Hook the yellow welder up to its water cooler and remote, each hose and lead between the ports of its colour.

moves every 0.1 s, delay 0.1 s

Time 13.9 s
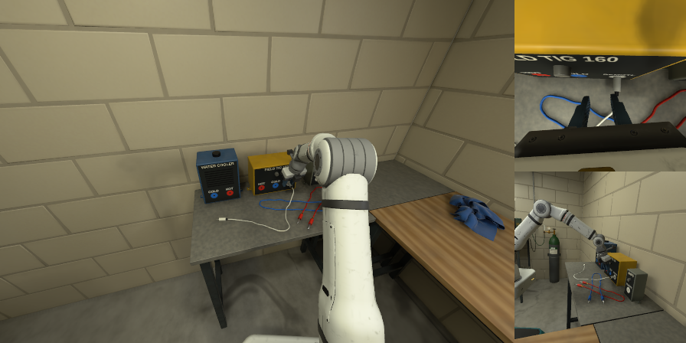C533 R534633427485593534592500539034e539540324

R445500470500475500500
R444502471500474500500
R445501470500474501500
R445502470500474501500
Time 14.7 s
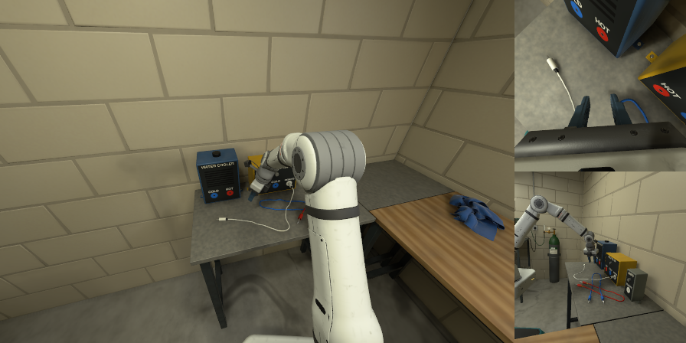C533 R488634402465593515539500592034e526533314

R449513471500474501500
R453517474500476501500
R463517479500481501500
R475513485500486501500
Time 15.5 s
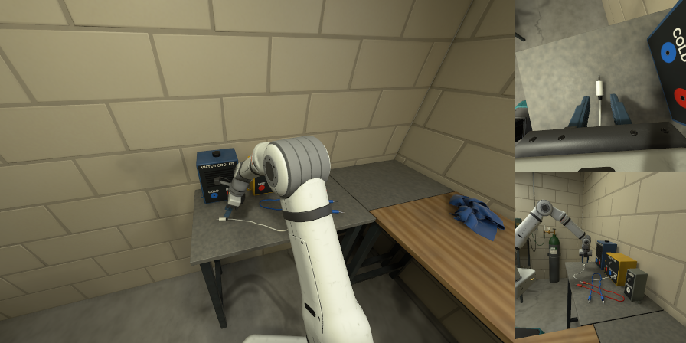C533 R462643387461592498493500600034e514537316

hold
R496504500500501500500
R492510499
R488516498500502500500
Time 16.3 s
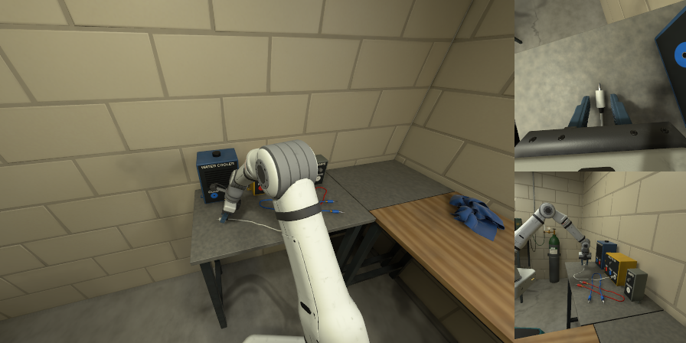C533 R457652387462592499496500600034e510541320

R500508500
R500504500
hold
R500503500500500500466
hold
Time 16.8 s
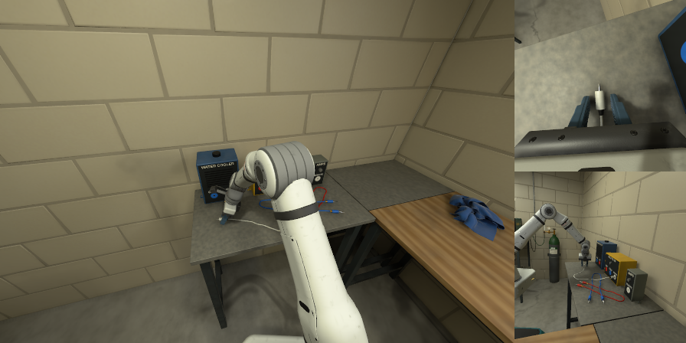C533 R457654387461592499496500600034e509542321

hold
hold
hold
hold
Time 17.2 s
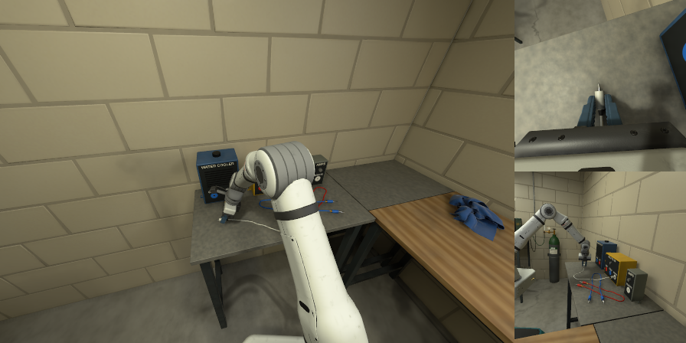C533 R457654386461592498496500600014e509542321

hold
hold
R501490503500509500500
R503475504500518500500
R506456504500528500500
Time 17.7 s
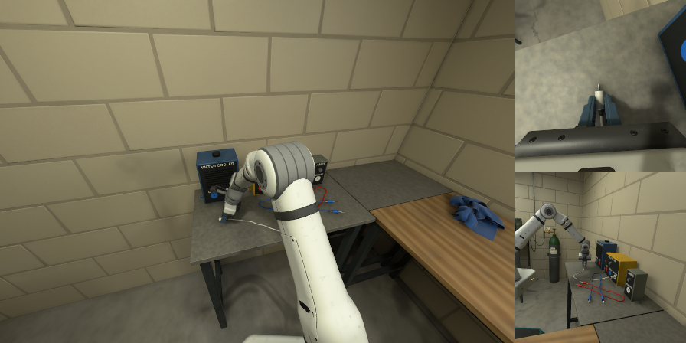C533 R457653387461592500501500600014e510541319

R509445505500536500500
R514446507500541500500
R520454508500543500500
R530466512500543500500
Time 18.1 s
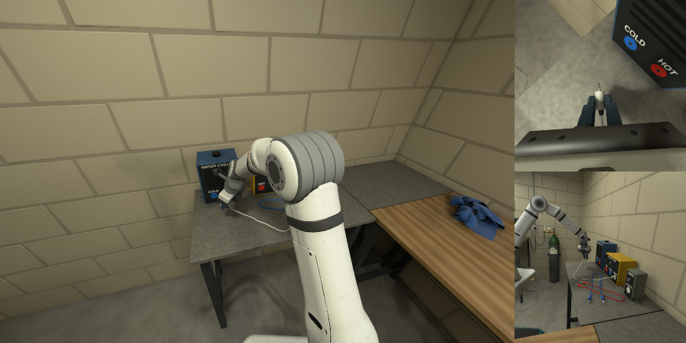C533 R461632389466592519548500588016e515530306

R540477515500541500500
R552488517500531500500
R560495519500520500500
R565500521499511500500
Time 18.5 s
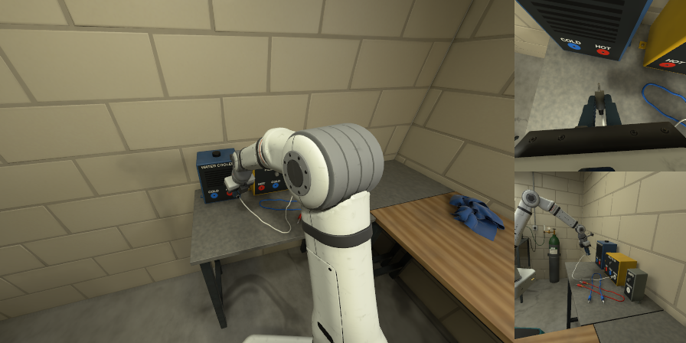C533 R478622395481592534587500549014e521526298

R565502521499506500500
R564503520500504499500
R564503519501504499500
R564503520500504499500
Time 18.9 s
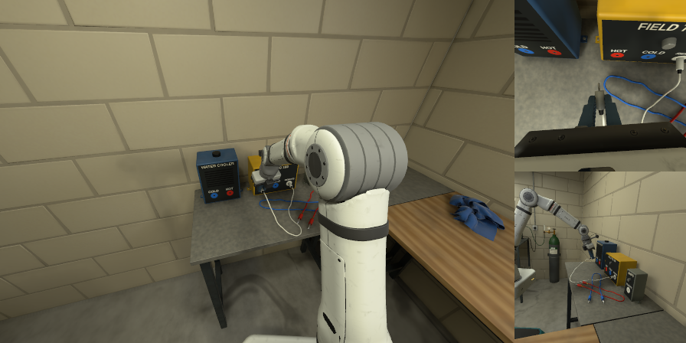C533 R505622404485592535592500538014e529526301

R565503520500504500500
R565503520500503500500
R564503520500503499500
R564503520500504499500
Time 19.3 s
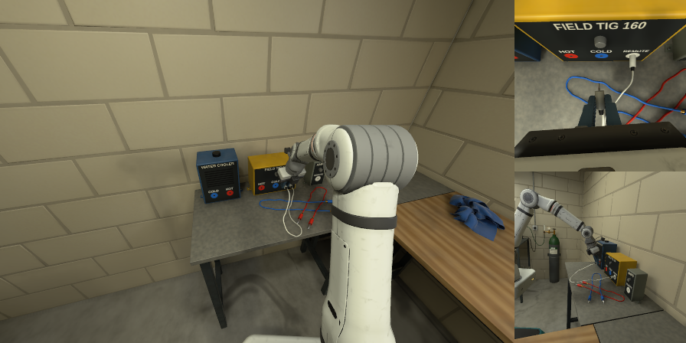C533 R536623413487592536594501533014e540530309

R564503520500504500500
R564503520501504500500
R563505521501503499500
R558512522500503499500
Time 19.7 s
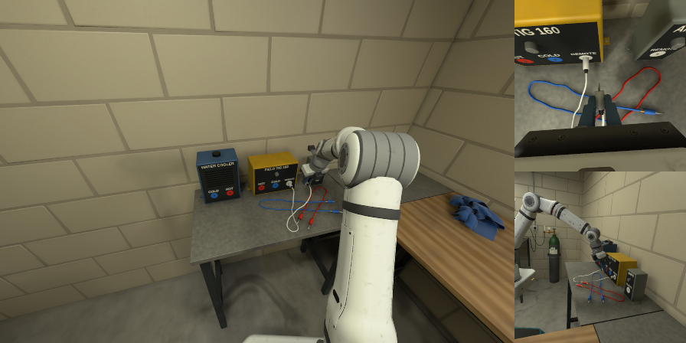C533 R563625422489592537596500528014e551537318

R553520524500503500500
R543530526
R533536526
R521533521
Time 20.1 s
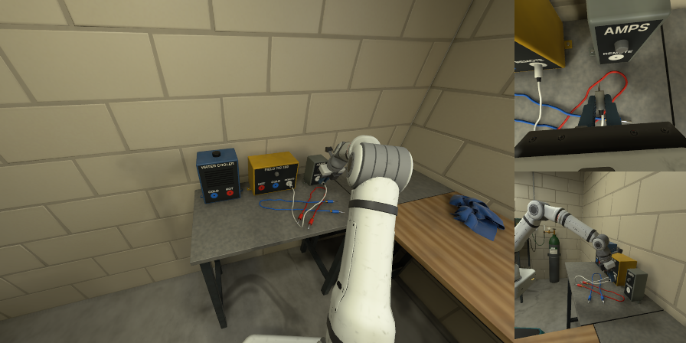C533 R584635433490592537597501525014e561550330

R513524515
R506512507
hold
hold
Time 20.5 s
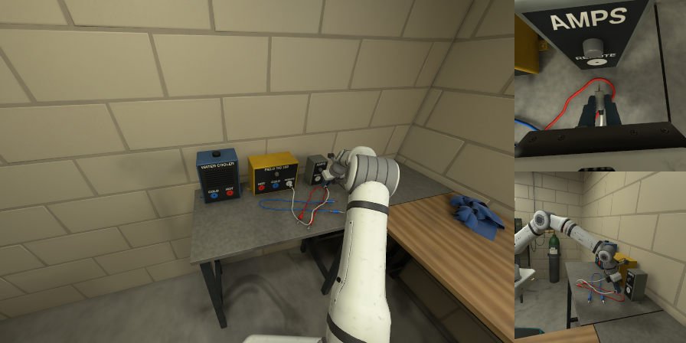C533 R589644438490592537597500525014e564556334

R499499500
hold
hold
hold
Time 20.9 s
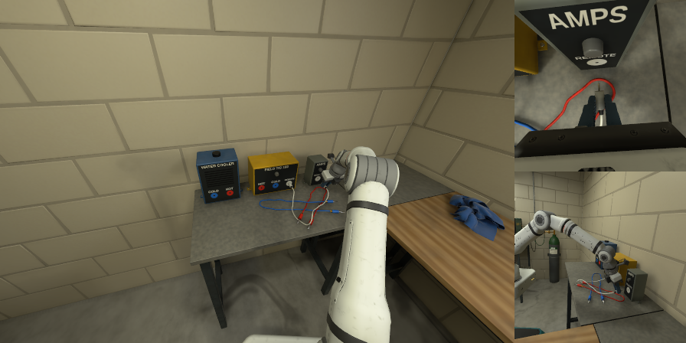C533 R589644438490592537597500525014e564556335

R498499506495500499500
R497499512491500497500
R496500515491501497500
R496499514494501498500
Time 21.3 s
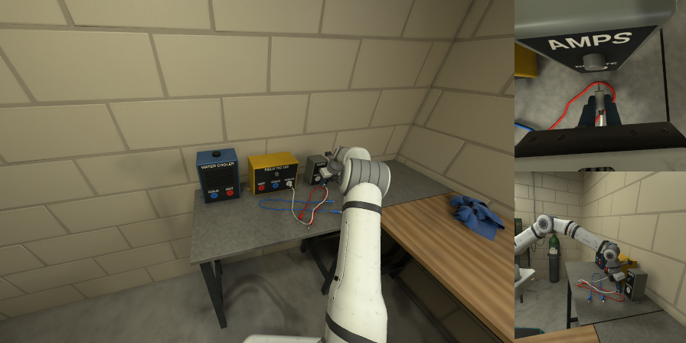C533 R588644441492595530597500525014e563560338

R497499511
R497500510
R498500509
R498499509
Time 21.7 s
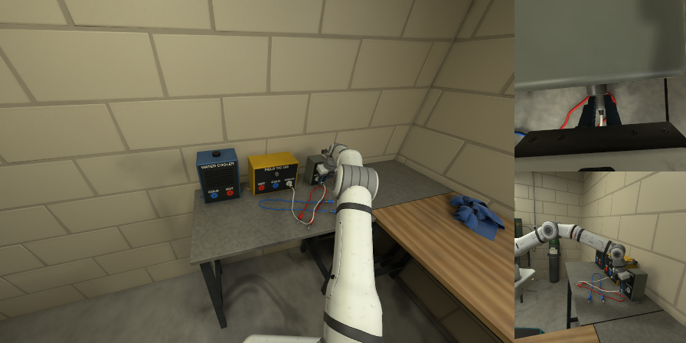C533 R587643446494596526597500524014e563568343

R497500511503500501500
R496500514506500501500
R496499515506500501500
R495499519506500501500
